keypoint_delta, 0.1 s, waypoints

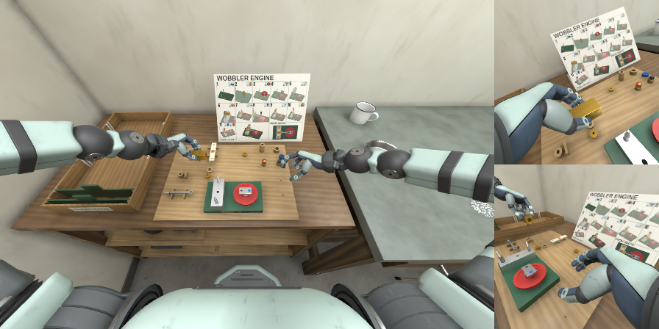R 138 456 316, -67 70 -26, -36 0 93, 44, tips 12 11 104, 20 68 105, 5 68 105, -8 34 55. L -173 423 366, 52 85 1, 2 -1 -100, 20, tips 13 -23 105, 21 -54 105, 6 -55 105, -8 -36 46. Base. Head 0 53. Camera 596, 0 80 60, 100 0 0

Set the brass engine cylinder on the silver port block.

R499500500500500505503500496t499499500i500500500m500500500r500500500 L537499469498500513499500484t502478492i498511496m499511496r500501501 B500500500 E498500
